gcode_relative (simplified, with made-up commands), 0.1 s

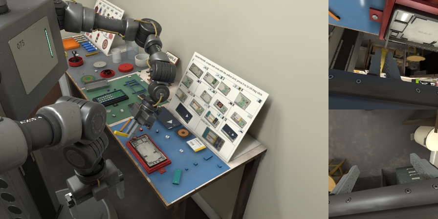R 399 -329 179, 0 0 -100, 73 68 0, 110. L 378 73 63, -51 -43 -74, 64 -77 1, 11. Base. Camera 613 -728 797, -10 80 -60, 99 12 0

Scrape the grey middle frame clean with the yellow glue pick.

T2 G91 G1 X6.2 Y5.3 Z-0.1 A0.1 B0.3 C-0.1 S0.0
